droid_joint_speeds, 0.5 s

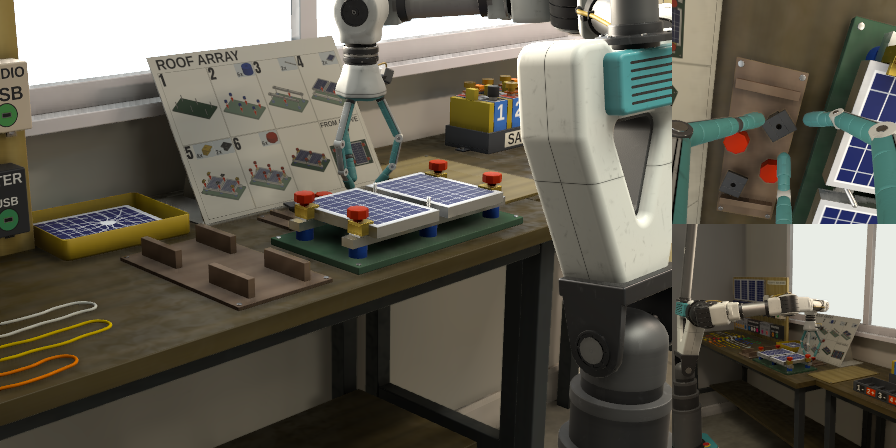R joints 108 37 -106 68 -79 85 46, 677 -207 41, 0 0 -100, -96 29 0, 48, tips 0 -30 199, 26 15 200, -26 15 199. Torso joints 252. Base. Camera -685 1087 525, 71 -64 -29, -67 -74 0

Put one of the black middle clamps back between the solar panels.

[-0.05, 0.00, -0.02, 0.00, -0.02, -0.06, 0.00, 0.72, 0.000, 0.000, 0.000, 0.000, 0.000, 0.000, 0.000, 0.000, 0.000, 0.000, 0.000, 0.000, 0.000]
